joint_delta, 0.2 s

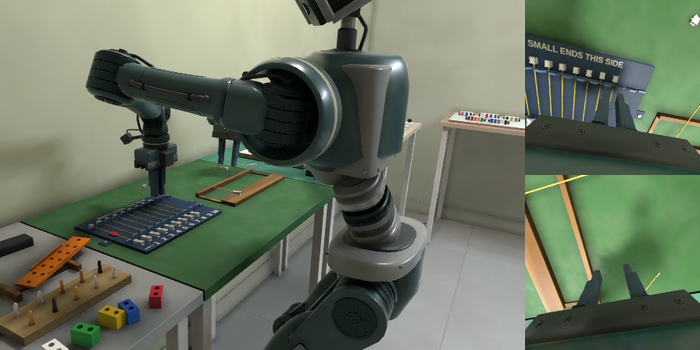R joints 80 55 -88 88 -87 78 -59, 500 -289 47, -1 17 -99, 100 1 -1, 40. L joints 99 17 -116 85 101 -68 65, 488 55 47, 0 0 -100, 0 -100 0, 12. Torso joints 349. Base. Camera -275 868 446, 46 -83 -30, -87 -49 4

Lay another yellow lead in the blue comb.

R512472486433461521518500 L505477509498507486520528 B500500500
